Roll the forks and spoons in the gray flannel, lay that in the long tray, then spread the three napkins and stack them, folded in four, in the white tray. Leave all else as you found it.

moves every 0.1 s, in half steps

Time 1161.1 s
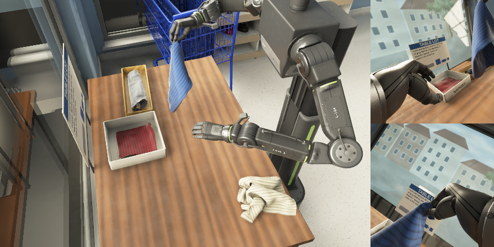C546 R486664520450572453431433472000t511532605i516541605m504539606r489538602l477540592e536674618 L511713446460577550588547499040t513487604i518434605m503434605r489434602l477432591e619689398

hold
hold
hold
hold
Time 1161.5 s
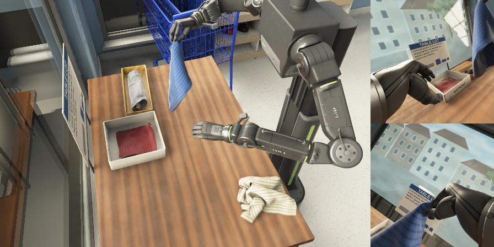C546 R486664520450572453431433472000t511532605i516541605m504539606r489538602l477540592e536674618 L511713446460577550588547499040t513487604i518434605m503434605r489434602l477432591e619689398

hold
hold
hold
hold
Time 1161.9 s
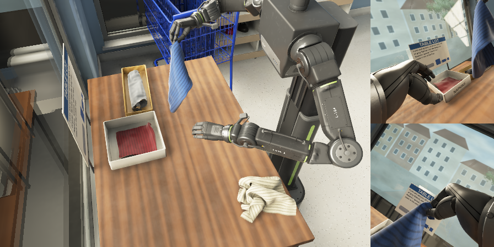C546 R486664520449572453431433472000t511532605i516541605m504539606r489538602l477540592e536674618 L511713446460577550588547499040t513487604i518434605m503434605r489434602l477432591e619689398

hold
hold
hold
hold
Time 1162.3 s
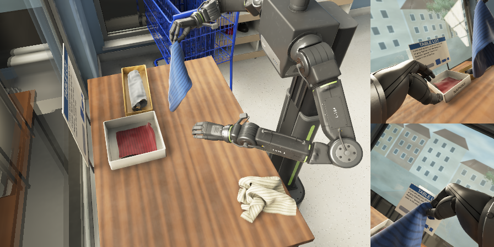C546 R486664520449572453431433472000t511532605i516541605m504539606r489538602l477540592e536674618 L511713446460577550588547499040t513487604i518434605m503434605r489434602l477432591e619689398

hold
hold
hold
hold
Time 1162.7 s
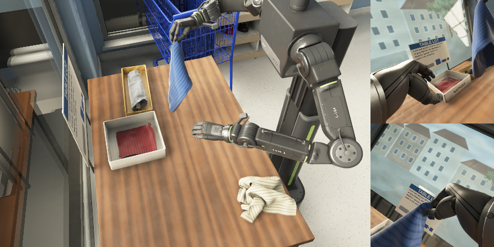C546 R486664520449572453431433472000t511532605i516541605m504539606r489538602l477540592e536674618 L511713446460577550588547499040t513487604i518434605m503434605r489434602l477432591e619689398

hold
hold
hold
hold
hold
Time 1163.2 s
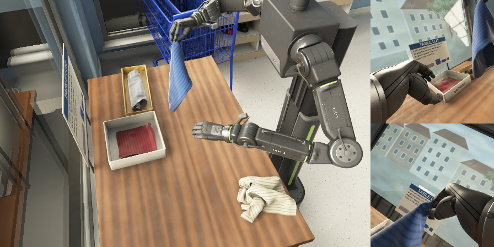C546 R486664520449572453431433472000t511532605i516541605m504539606r489538602l477540592e536674618 L511713446460577550588547499040t513487604i518434605m503434605r489434602l477432591e619689398

hold
hold
hold
L495502511505500497500t500504500i500496500m500496500r500496500l500496500
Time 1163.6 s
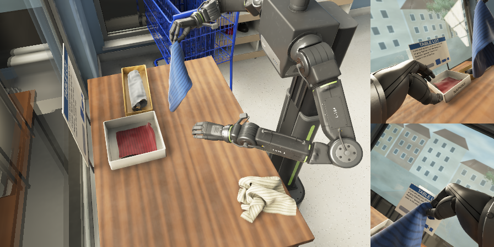C546 R486664520450572453431433472000t511532605i516541605m504539606r489538602l477540592e536674618 L511713446460577550588547499040t513487604i518434605m503434605r489433602l477432591e619689398

L488506522510498494500t500509500i500491500m500491500r500491500l501494501
L478512533517498490500t500508500
L472516542524498490500
L468518547526498489500l500497499
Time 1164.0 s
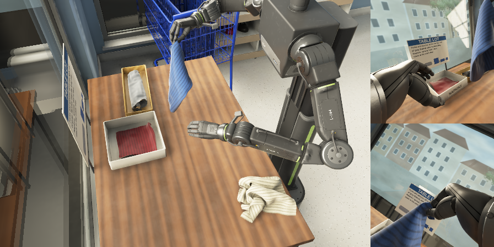C546 R486664520449572453431433472000t511532605i516541605m504539606r489538602l477540592e536674618 L508715450463574556590543504057t512495605i518426605m503426605r489425603l478426592e616695402

L468518549527496487500l499497499
L467518551527496487500
L467518551527496487500
L467518551527496487500
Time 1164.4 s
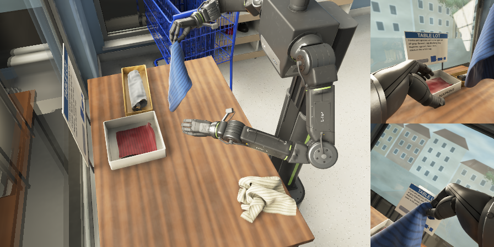C546 R486664520449572453431433472000t511532605i516541605m504539606r489538602l477540592e536674618 L502719460468566568594533512058t512496604i518425605m503425605r489425602l477423591e609704409

L468518549528496487500
L467518551528496487500
L468520549527496487500
L468520549526496489500
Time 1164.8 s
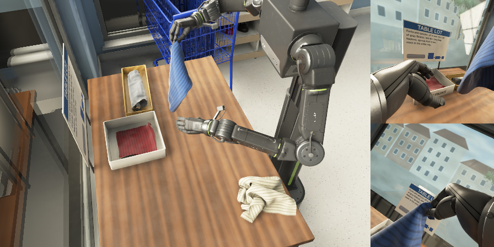C546 R485664520449572453431433472000t511532605i516541605m504539606r489538602l477540592e536674618 L496722469471557577596523519058t512496604i518425605m503425605r489425602l477423591e603710417

L468520549526496488500
L468518549527496487500
L468518549527498487500
L470520548524498488500
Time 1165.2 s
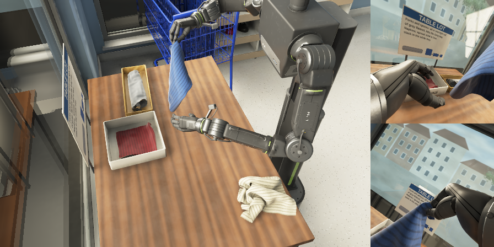C546 R485664520449572453431433472000t511532605i516541605m504539606r489538602l477540592e536674618 L490725477474546585597512523058t512496604i518425605m503425605r489425602l477423591e597714425

L473520546519498491500
L476520543514498494500
L481520540507498498500
L484522537
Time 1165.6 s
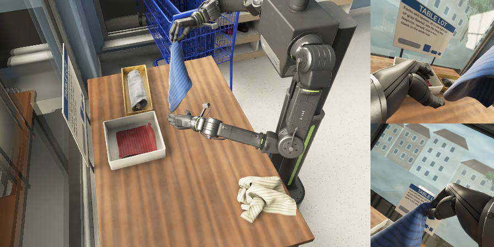C546 R485664520449572453431433472000t511532605i516541605m504539606r489538602l477540592e536674618 L486729485475541588597507525058t512496604i518425605m503425605r489425602l477423591e592717431

L484522535
L484522535
L484522535
L486522536
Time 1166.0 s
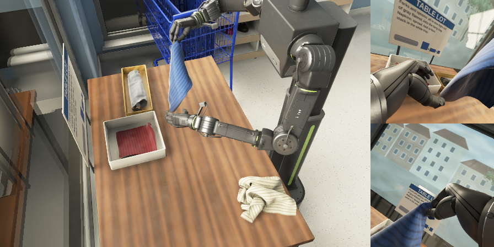C546 R485664520449572453431433472000t511532605i516541605m504539606r489538602l477540592e536674618 L483733491475541588597507525058t512496604i518425605m503425605r489425602l477423591e589718436

L486520536
L487518534
L490516530
L492514529
